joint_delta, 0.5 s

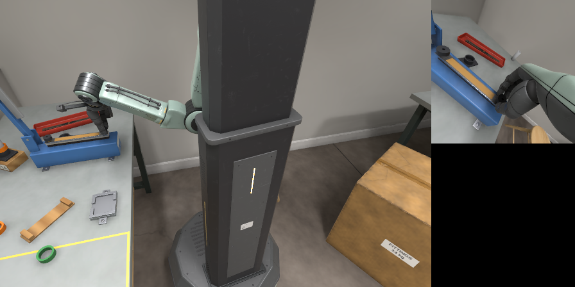R joints -77 5 114 -37 -105 62, 288 403 920, 0 0 -100, 100 1 0, 18, tips 19 37 149, 30 73 150, 8 75 150, -14 52 68. Torso joints 704. Base. Camera -605 271 1508, 72 -27 -65, -35 -94 0

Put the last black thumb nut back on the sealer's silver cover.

R503496509504503508502t500499500i500501500m500501500r500500500
